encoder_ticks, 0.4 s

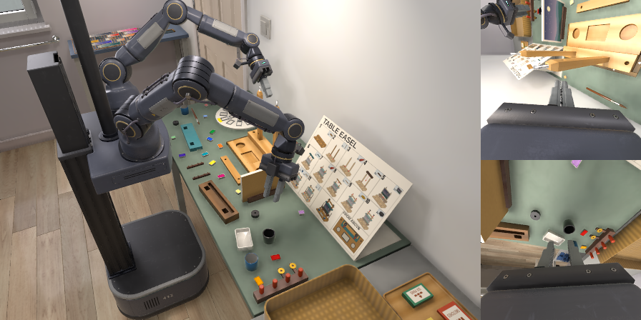R joints 47 38 17 80 129 -73 -34, 373 -556 139, -35 -19 -92, 42 -91 3, 27. L joints -19 59 -1 63 36 53 -2, 587 -133 243, 0 -76 -66, 0 66 -76, 2. Torso joints 572. Base. Camera -22 -1257 911, 31 73 -62, 91 -41 -4
2584,2479,2245,2961,3519,1212,1665,27,1831,2719,2039,2769,2456,2656,2024,2,572,0,0,2048

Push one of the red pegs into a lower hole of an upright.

2608,2586,2180,2816,3325,1254,1415,27,1831,2698,2055,2824,2469,2622,2004,6,572,0,0,2048
